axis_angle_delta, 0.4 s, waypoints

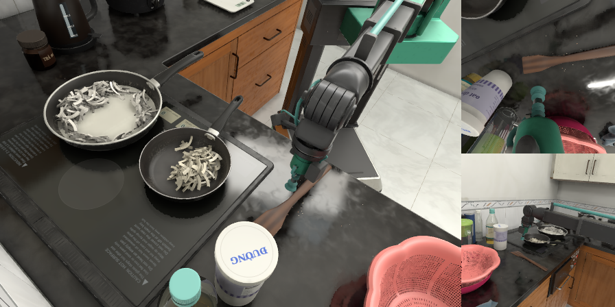R 689 -544 112, 16 -14 -98, -59 78 -20, 40. Camera 1005 -744 612, -63 14 -77, 12 99 8

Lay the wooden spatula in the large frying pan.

position: -0.4 0.0 -7.0; rotation: 0.65 0.76 0.05 12.0
